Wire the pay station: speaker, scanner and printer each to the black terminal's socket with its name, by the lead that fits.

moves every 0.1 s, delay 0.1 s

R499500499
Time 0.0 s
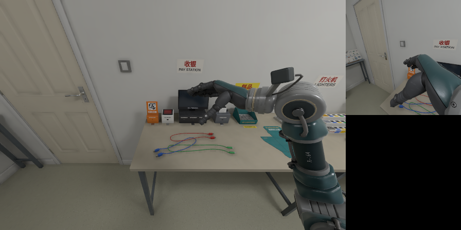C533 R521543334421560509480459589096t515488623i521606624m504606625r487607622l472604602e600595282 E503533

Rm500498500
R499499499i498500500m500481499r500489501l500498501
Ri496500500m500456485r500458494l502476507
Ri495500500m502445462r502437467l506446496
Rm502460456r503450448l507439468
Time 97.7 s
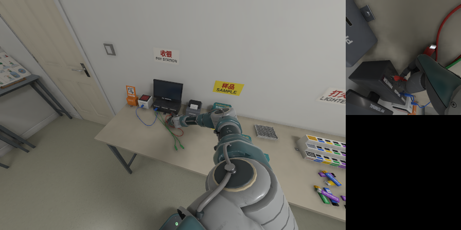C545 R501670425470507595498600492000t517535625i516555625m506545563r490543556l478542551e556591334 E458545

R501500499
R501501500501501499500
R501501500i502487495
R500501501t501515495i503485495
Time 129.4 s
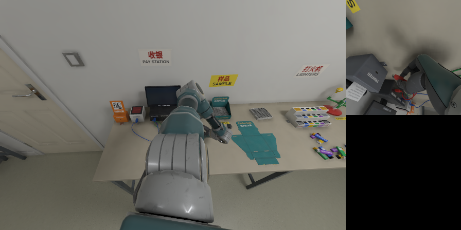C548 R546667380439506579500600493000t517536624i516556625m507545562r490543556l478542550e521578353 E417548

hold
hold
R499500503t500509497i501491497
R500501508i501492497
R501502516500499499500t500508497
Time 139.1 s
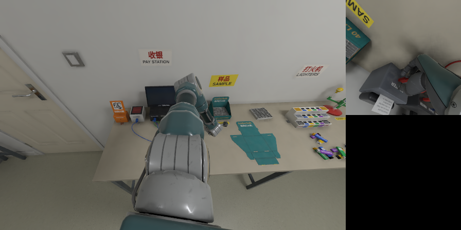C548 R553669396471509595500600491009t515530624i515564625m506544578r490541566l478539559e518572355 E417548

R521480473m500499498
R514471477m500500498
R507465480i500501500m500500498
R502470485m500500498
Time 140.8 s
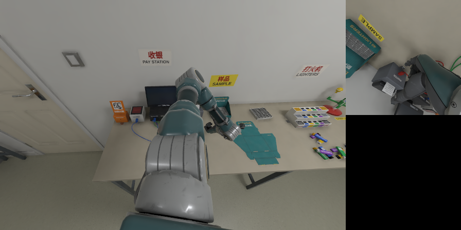C548 R563652381471509595500600491068t515491624i515604624m506543574r490540566l479539560e519566356 E417548

hold
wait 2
B500500499
B504503493
B511508482
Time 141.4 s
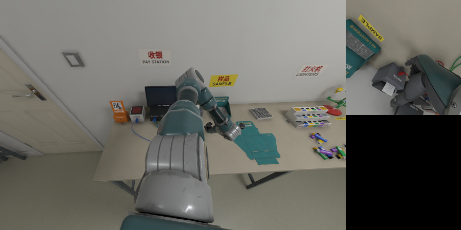C548 R563652381471509595500600491071t515488623i515605624m506543574r490540566l479539560e519566356 E417548

B520513468
B528517456
B535521446
B540524438
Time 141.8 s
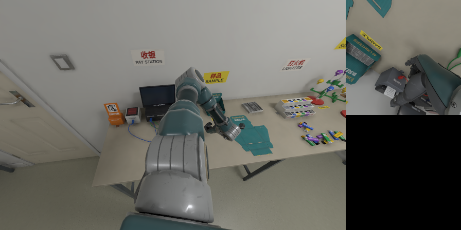C548 R563651380471509595500600491071t515488623i515605624m506543574r490540566l479539560e518565357 E417548

B544526431
B547527425
B550528422
B550529421
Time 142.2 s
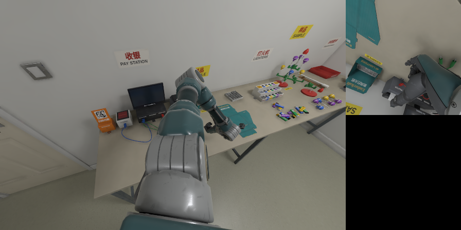C548 R563651381471509595500600491071t515488623i515605624m506543574r490540566l479539560e518566358 E417548

B549528423
B547527426
B544525431
B539523438
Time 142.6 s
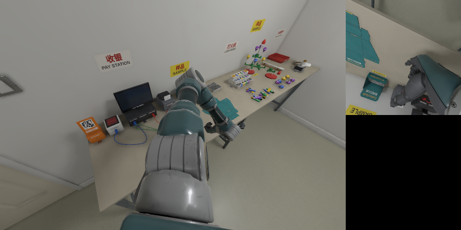C548 R563651381471509595500600491071t515488623i515605624m506543574r490540566l479539560e519566358 E417548

B533520448
B526516458
B519512470
B511507482
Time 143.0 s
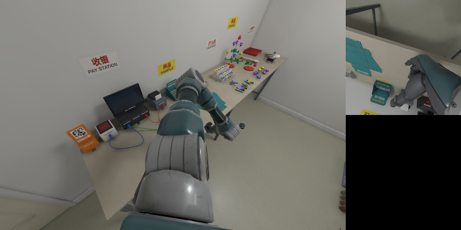C548 R564651381471509595500600491072t515488623i515605624m506543574r490540566l479539560e520566357 E417548

hold
hold
B500500500
hold
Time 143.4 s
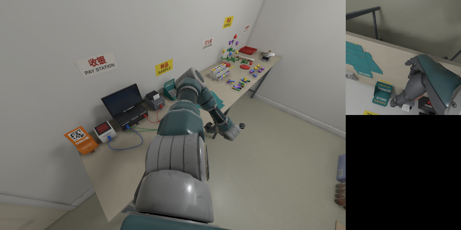C548 R563652381471509595500600491072t515488623i515605624m506543574r490540566l479539560e519566356 E417548

hold
hold
hold
hold
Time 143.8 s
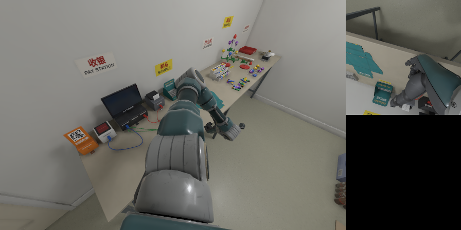C548 R563651381471509595500600491072t515488623i515605624m506543574r490540566l479539560e520566356 E417548

hold
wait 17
R498499499498500498500t500506502i500499501
R497498499495501496500t500513502i500494502
R494496499491501493500t500515500i500489501
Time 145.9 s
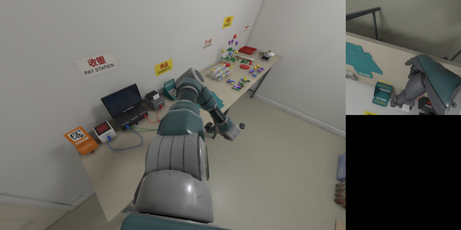C548 R563652381472510595501599490070t515489623i515605624m506543574r490540566l479539560e519565356 E417548

R492495499487502490500t500512497i500488501
R490495500484503488500t500509491i500490496
R489494500481503486500t501511484i500489489
R488494500480503484500t501510486i501488483
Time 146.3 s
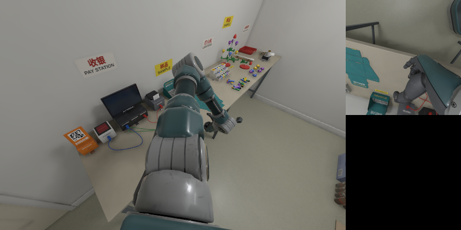C548 R561651381477530593514595472045t515506621i515590625m506543574r490540566l479539560e516550357 E417548

R488495500479503484500t501511490i501490486
R487496500479504484500t501511497i502490493
R487496500479505484500t501510499i501490498
R486497501480505484500t501507500i501495500
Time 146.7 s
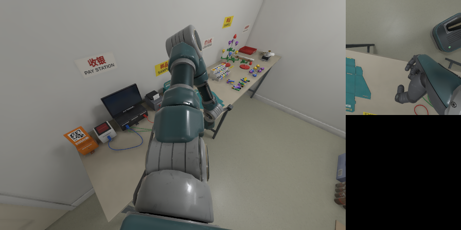C548 R557650380492560580531578445024t517520607i516575608m506543574r490540566l479539560e511531355 E417548

R486497503481505483500i500495500e521482491
R485499503481505483500t499495499i500499499r500500499e524495495
R482501502480506484500t499499499i501494498m500500498r500500498l500501498e516508501
R480503503480507483500i500498500m500501500r499500500l500501500e505523508
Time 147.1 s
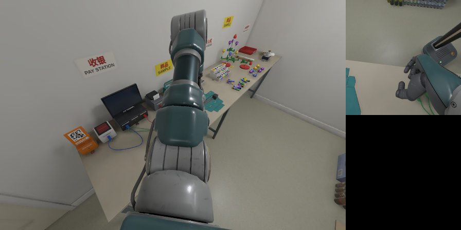C548 R552649381513579559542550424015t517526607i517568608m506543574r490540566l479539560e515522351 E417548

R477506505480508483500t501503500m500500501r500500501
R471511508481509484500t501501500i500499500m500500501r500500501l500500501
R464516510482511487500t501504499i501495498m500500498r500500498l500500498
R458523513486512492500t500501500i500499500m500501500r500499500l500499500
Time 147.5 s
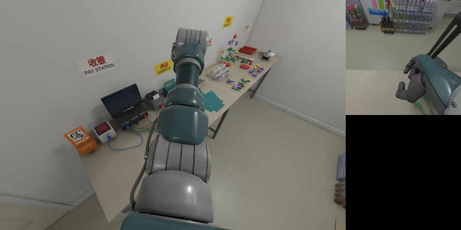C548 R542652383538587532540516410013t517526606i517566607m506543574r490540566l479540560e515535355 E417548

R454529515490513497500i500502501m500500501
R457530514494511502500r500500501
R464527512498509506500
R475519508501506506500
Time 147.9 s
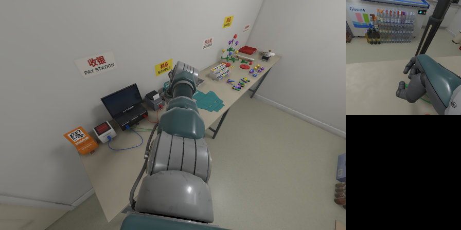C548 R524663389545589509524498403012t517528606i518566608m506544574r490540566l479539559e512562357 E417548

R485512505501503504500
R494505502
hold
hold
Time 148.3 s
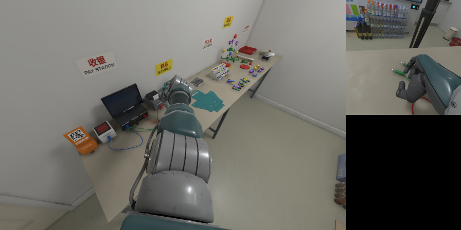C548 R516670392540591507518499402012t517528606i518566608m506543574r490540566l479539559e509574356 E417548

R501499498
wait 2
R501499498
R501499497
hold
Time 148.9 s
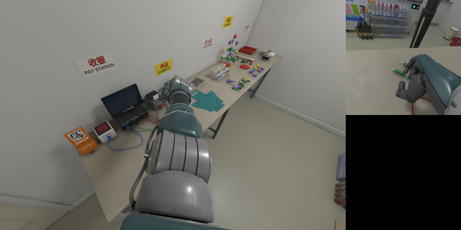C548 R516670392540591507518500402012t517528606i518566608m506543574r490540566l479539559e509573356 E417548

R501499498
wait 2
R503502495
R506505491
R510510485
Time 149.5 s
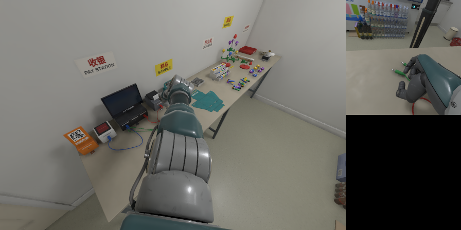C548 R517670391540591507518500402012t517528606i518566608m506543574r490540566l479539559e509573356 E417548

R513514482500501501500
R511514484
R507513489
R503514493500500500500
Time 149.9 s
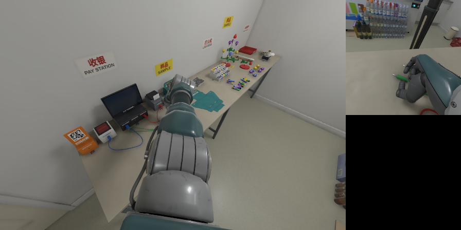C548 R521676386540591507517500402012t517528606i518566608m506543574r490540566l479539559e511572356 E417548

R501514496
R500510498
R499508497
R500504499t500500501
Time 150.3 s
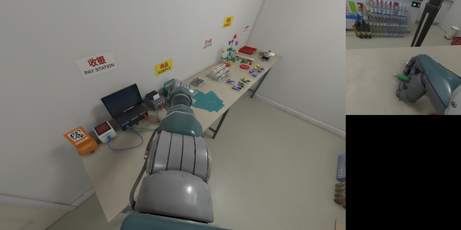C548 R522681384540591507517500401012t517528606i518566607m506543574r490540566l479539560e510577355 E417548

hold
Ri499500501
hold
Rt500499502
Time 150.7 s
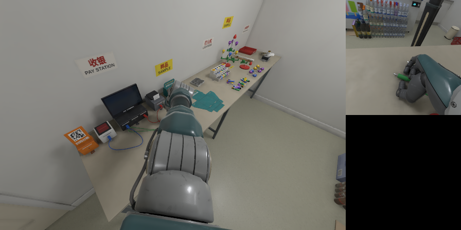C548 R522681385540591507517500402012t517528605i518567607m506543574r490540566l479539560e510578355 E417548

Ri499499501
R499503498
R499502498t500502501i500498501
R499500498500501500500t500504501i500495501
